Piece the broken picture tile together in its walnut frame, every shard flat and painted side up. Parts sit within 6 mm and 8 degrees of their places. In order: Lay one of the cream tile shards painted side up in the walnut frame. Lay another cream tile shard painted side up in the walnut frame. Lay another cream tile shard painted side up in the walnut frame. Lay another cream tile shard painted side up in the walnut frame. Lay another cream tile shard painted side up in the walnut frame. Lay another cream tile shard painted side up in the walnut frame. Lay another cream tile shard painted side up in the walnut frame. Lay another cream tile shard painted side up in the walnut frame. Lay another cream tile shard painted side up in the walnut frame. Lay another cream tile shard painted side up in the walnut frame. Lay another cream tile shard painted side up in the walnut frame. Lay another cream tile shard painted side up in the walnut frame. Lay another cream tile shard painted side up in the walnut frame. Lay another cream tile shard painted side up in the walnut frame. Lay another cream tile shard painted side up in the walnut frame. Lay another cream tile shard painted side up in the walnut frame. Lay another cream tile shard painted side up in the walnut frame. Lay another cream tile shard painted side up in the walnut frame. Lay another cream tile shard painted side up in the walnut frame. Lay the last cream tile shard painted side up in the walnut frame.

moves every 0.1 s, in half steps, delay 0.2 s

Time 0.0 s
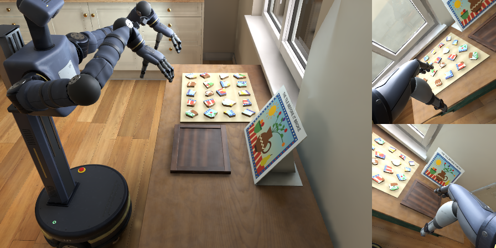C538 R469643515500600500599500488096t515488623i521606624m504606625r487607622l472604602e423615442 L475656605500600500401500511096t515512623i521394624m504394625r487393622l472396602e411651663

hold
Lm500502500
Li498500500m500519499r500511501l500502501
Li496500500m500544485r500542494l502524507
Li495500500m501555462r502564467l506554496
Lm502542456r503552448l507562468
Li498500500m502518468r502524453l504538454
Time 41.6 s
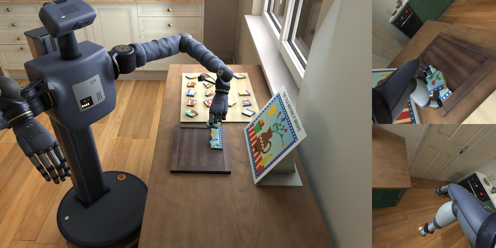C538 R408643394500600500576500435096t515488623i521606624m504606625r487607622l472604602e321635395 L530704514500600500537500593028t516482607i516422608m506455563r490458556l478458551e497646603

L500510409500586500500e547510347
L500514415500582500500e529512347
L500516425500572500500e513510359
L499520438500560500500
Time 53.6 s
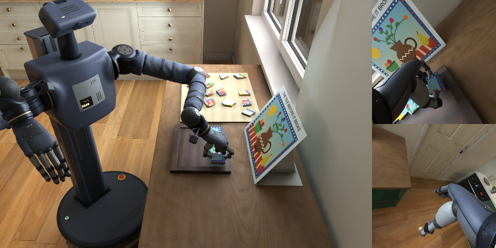C538 R408644394500600500576500435096t515488623i521606624m504606625r487607622l472604602e321635395 L530712468503600499401503511028t516481607i516420611m506455563r490458556l478459551e510666552

L498504506466498499500
L496504504472498499500
L499504501484500500500
L500508500
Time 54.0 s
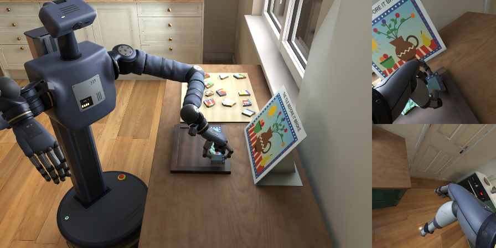C538 R408643394500600500576500435096t515488623i521606624m504606625r487607622l472604602e321635395 L529712468504597478401506509028t516481607i516420611m506455563r490458556l478459551e509668560

L499510499
L499510501
L497508503
L499506504
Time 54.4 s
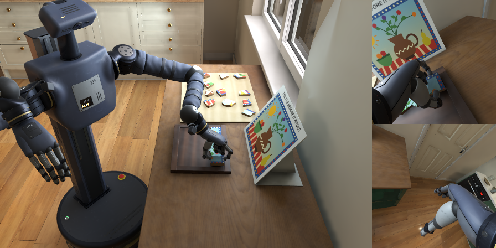C538 R408644394500600500576500435096t515488623i521606624m504606625r487607622l472604602e321635395 L529714467504596474401507510028t516481607i516420611m506455563r490458556l478459551e508670563

L499506501
L500508500
L503510500
L504508501
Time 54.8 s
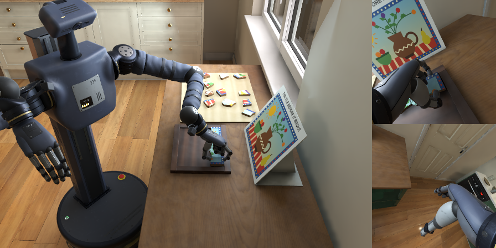C538 R408644394500600500576500435096t515488623i521606624m504606625r487607622l472604602e321635395 L529715468504596474401507510028t516481607i516420611m506455563r490458556l478459551e508670564

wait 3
L501500501t500497500i500504499
Lt500499500i500501500
Lt500501500i500499502
L500498500
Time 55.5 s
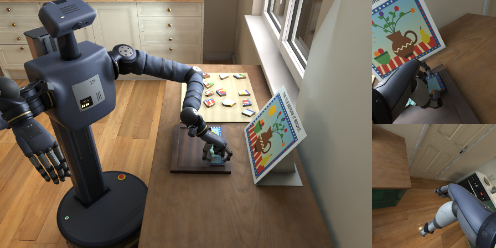C538 R408644394500600500576500435096t515488623i521606624m504606625r487607622l472604602e321635395 L529717468504596474401507510029t516482607i516421611m506455563r490458556l478459551e508671564

hold
hold
L500482500i500502497
L500466503t499502501m500500501r500500501l500500501
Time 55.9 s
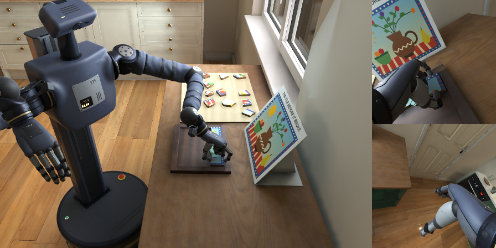C538 R408644394500600500576500435096t515488623i521606624m504606625r487607622l472604602e321635395 L529716468504596474401507509030t516482607i516419613m506455563r490458556l478459551e508671564

L502460515500502500500t499503502i500501497m500501505r500501504
L506462529501506501500t500502501i500500498m500501506l500502505e503470532
L512464553503508500500t500501500m500500506r500501507l500501503
L513468576503512500500m500500506
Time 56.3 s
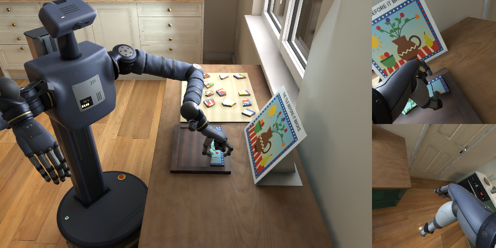C538 R408644394500600500576500435096t515488623i521606624m504606625r487607622l472604602e321635395 L530710470504596474401507511031t516484608i516421609m506456566r490459559l478459552e508669565

L515474601504516501500m500500505r500501504l501502503
L516480618504518501500r500500502l501502503
L514490630504520501500m500500502r500500502
L511498635507522501500l500500502
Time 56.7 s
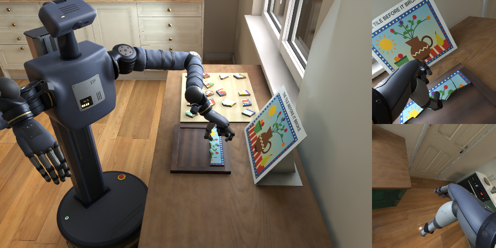C538 R408644394500600500576500435096t515488623i521606624m504606625r487607622l472604602e320634395 L533703488501597477402506520031t516485608i516421608m506456573r490460565l479461556e506661583

L508500638507522501500
L506500639504522501500l500499501
L503500639506524500500l500499501
L500498639506524500500e401430573
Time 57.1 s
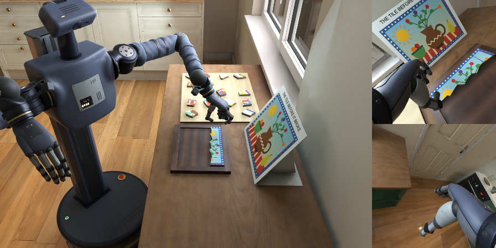C538 R408644394500600500576500435096t515488623i521606624m504606625r487607622l472604602e320634395 L534703518498598481407505536031t516485608i516421608m506456574r490460566l479462559e491648610

L494500639506522500500
L491500637504522498500
L490500632506522500500e417458531
L489498624506520500500e418500532
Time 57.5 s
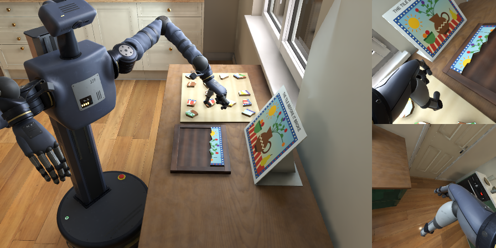C538 R408644394500600500576500435096t515488623i521606624m504606625r487607622l472604602e320634395 L534703548496599485414504551031t516485608i516421608m506456574r490460566l478461560e470632626

L483498624504522498500e418526532
L477500629504524498500e422534527
L473502633505524497500e428536521
L470500634505524497500e436538515
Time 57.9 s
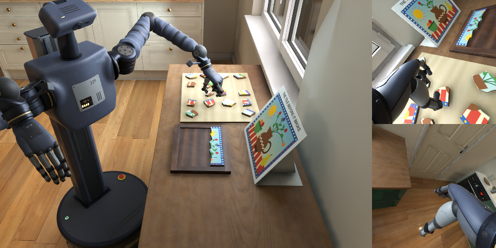C538 R408643394500600500576500435096t515488623i521606624m504606625r487607622l472604602e321635395 L531702576495599490423503564031t516485608i516421608m506456574r490460566l478461560e452629633

L466500632507524498500
L463500633507524498500
L460502633505524497500
L457508633505524497500
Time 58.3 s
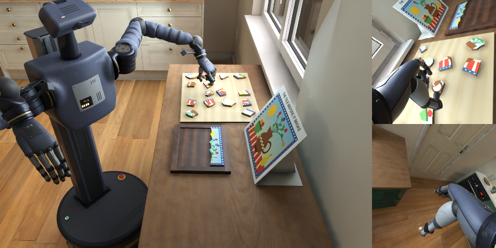C538 R408644394500600500576500435096t515488623i521606624m504606625r487607622l472604602e321635395 L524703605496600494435502576031t516485608i516421608m506456574r490460566l478461560e437637636

L455516626505522497500
L456520616504520498500
L461524599506518500500
L468528581506514500500
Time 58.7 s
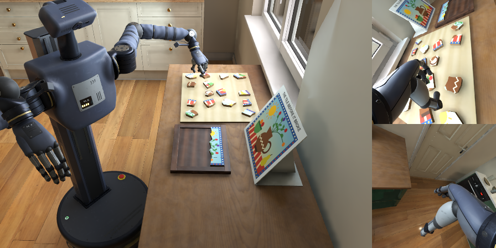C538 R408643394500600500576500435096t515488623i521606624m504606625r487607622l472604602e321635395 L514705633499600497448502586031t516485608i516421608m506456574r490460566l478461560e431643637

L477530560504510498500
L484528539503508500500
L491518522
L498506509
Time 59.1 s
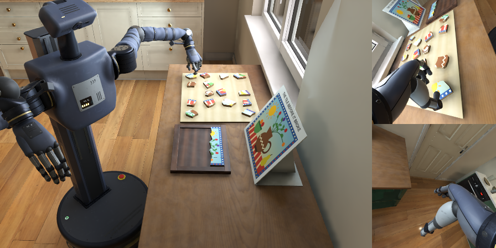C538 R408644394500600500576500435096t515488623i521606624m504606625r487607622l472604602e321635395 L507711649500600499456501590031t516485608i516421608m506456574r490460566l478461560e433648637

hold
hold
L501510499501496499500
L500520497501492499500
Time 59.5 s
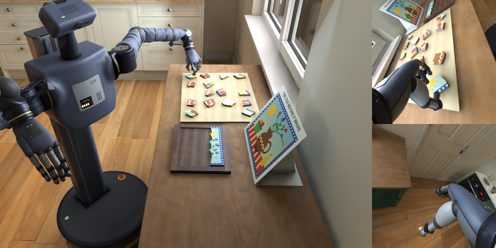C538 R408644394500600500576500435096t515488623i521606624m504606625r487607622l472604602e321635395 L507713651500600500458500591031t516485608i516421608m506456574r490460566l478461560e434649637

L499522499
L500518500
L500512500
L500506500
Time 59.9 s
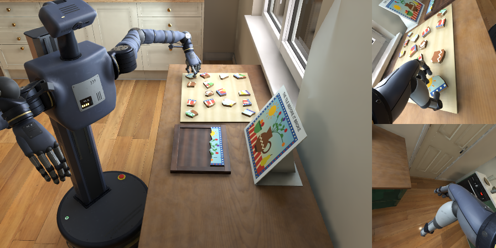C538 R408644394500600500576500435096t515488623i521606624m504606625r487607622l472604602e321635395 L507717650500600500454500589031t516485608i516421608m506456574r490460566l478461560e433650637

hold
hold
Lt500497499i500504499
Lt501496499i501505499
hold
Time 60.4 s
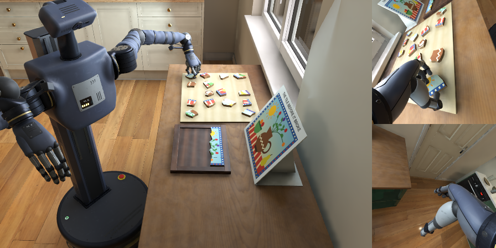C538 R408644394500600500576500435096t515488623i521606624m504606625r487607622l472604602e321635395 L507718650500600500454500589031t516485608i516421608m506456574r490460566l478461560e433651637

Lt501496500i500501500
Lt500497499i500502499r500500499
L500502500t500495499i501505499m500500497r500500497l501500498
Lt500493498i501508498
Lm500500497r500500497l501500497
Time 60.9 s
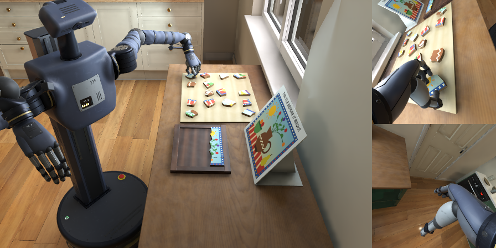C538 R408644394500600500576500435096t515488623i521606624m504606625r487607622l472604602e321635395 L507718650500600500454500589027t516482607i516424608m506456574r490460566l478461560e433651637

Lm500500497r500500497l501500497
Lm500500497r500500497
Lm500500497r500500497l500500498
L500500500m500500497r500500497l500500498
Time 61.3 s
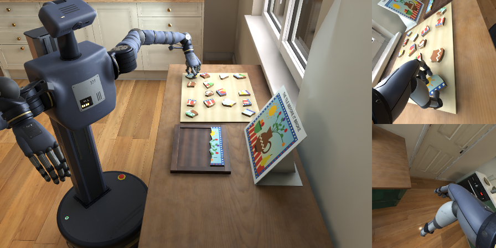C538 R408644394500600500576500435096t515488623i521606624m504606625r487607622l472604602e321635395 L507718650500600500454500589027t516482607i516424608m506456570r490460562l479461557e433651637

L500496500
L500490500m500500497r500499497l500499498
L500480500
L500472497m500500497l500499498
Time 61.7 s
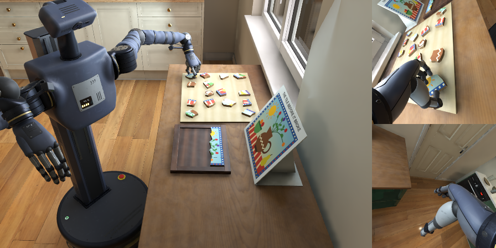C538 R408644394500600500576500435096t515488623i521606624m504606625r487607622l472604602e321635395 L507718650500600500455500589027t517482607i516424608m506456567r490460559l479461554e433651637

L501466487500502500500e493476502
L501464472500504500500m500499498r499499499l500499499
L504464450500506500500
L507468429500508500500
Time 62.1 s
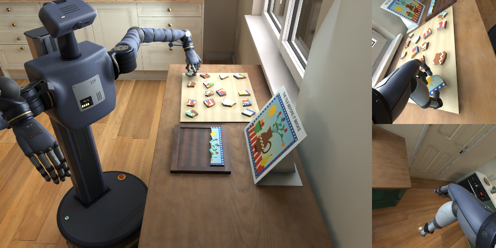C538 R408643394500600500576500435096t515488623i521606624m504606625r487607622l472604602e321635395 L507712649500600500455500589027t517482607i516424608m506456564r491459557l479459552e432648637

L508474406500512500500r500498499
L510482389499514501500
L512490377497516500500
L511496373499516499500
